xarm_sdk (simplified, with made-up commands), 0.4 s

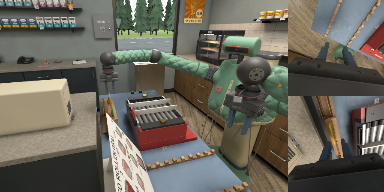R 983 -84 233, 0 1 -100, -100 1 0, 30. L 582 535 282, 0 0 -100, 24 -97 0, 42. Base. Camera 1038 898 613, -26 -88 -40, -96 28 0
right.set_servo_cartesian([983.0, -84.5, 232.7, 179.7, 0.3, -90.3])
right.set_gripper_position(230)
left.set_servo_cartesian([582.4, 534.9, 281.7, 179.9, 0.1, 14.0])
left.set_gripper_position(323)
base.move(0.0, 0.0, 0.0)

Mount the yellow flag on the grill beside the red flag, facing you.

right.set_servo_cartesian([990.5, -101.2, 220.3, 179.9, 0.2, -90.3])
left.set_servo_cartesian([582.3, 535.5, 281.3, 179.9, 0.1, 14.0])
base.move(0.0, -0.1, 0.0)
